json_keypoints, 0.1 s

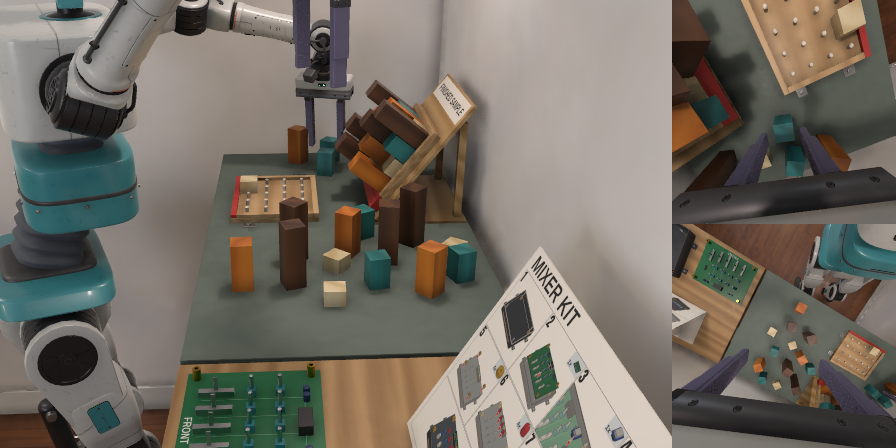R 403 -278 392, 0 0 -100, 0 100 0, 128. L 644 236 84, 7 9 -99, -79 61 0, 58. Camera -79 -1379 675, 38 82 -42, 91 -42 1
{"right": {"points": [402.9, -278.0, 512.2, 402.8, -351.9, 392.1, 402.9, -203.9, 392.3]}, "left": {"points": [636.3, 225.2, 203.2, 613.4, 259.3, 83.9, 675.2, 211.7, 83.9]}}

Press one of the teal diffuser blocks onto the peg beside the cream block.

{"right": {"points": [402.9, -278.1, 512.1, 402.8, -351.9, 392.0, 402.9, -203.9, 392.3]}, "left": {"points": [636.3, 224.9, 202.9, 614.2, 259.2, 83.5, 676.0, 211.7, 83.9]}}
